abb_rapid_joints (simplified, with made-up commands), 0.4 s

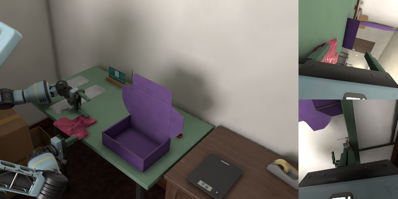R joints 86 18 -110 101 -43 -76 19, 523 28 9, 94 35 -3, -2 -3 -100, 2. L joints 63 29 -23 73 -70 59 14, 639 173 67, 38 -91 -17, 6 -16 98, 110. Torso joints 374. Base. Camera 279 -1079 1000, 42 71 -56, 87 -48 5
T_ROB_R: MoveAbsJ [86.1,17.9,-110.2,101.1,-42.7,-76.0,19.0], v10, fine, tool0;
T_ROB_R: g_MoveTo 1.8;
T_ROB_L: MoveAbsJ [62.6,29.0,-23.1,73.1,-69.7,58.9,13.7], v10, fine, tool0;
T_ROB_L: g_MoveTo 109.5;
Set_torso [373.9];
Set_base [0.0,0.0,0.0];

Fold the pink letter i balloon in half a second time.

T_ROB_R: MoveAbsJ [89.0,17.5,-111.6,103.5,-40.3,-78.5,7.3], v50, fine, tool0;
T_ROB_R: g_MoveTo 3.9;
T_ROB_L: MoveAbsJ [62.6,29.0,-23.2,73.0,-69.8,58.9,13.6], v10, fine, tool0;
T_ROB_L: g_MoveTo 110.0;
